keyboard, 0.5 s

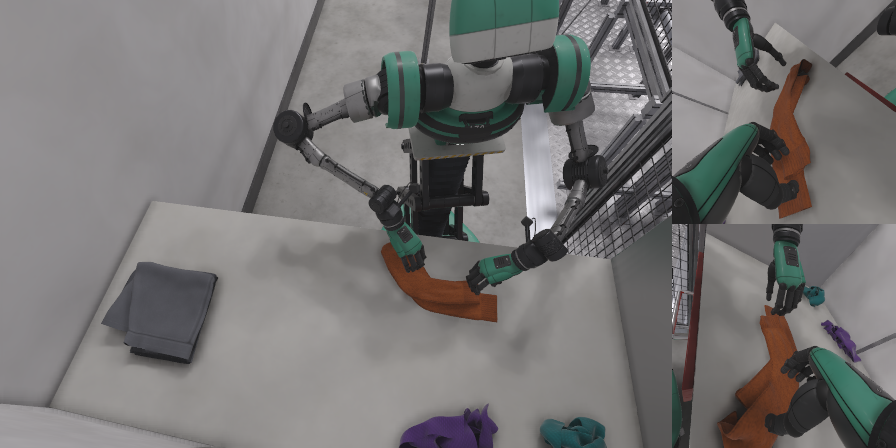R 137 1036 476, 1 100 0, 62 0 -78, 62, tips 15 8 124, 21 85 125, 4 85 125, -12 86 122, -28 88 109. L 345 1051 384, -4 97 -22, 100 2 -6, 38, tips 14 -20 124, 21 -73 125, 4 -74 125, -13 -74 122, -27 -76 109. Base. Camera 1950, -7 87 49, 100 8 0

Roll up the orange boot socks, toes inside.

R> x1 L> a27 f24 w19 k6 e7 l1 x1
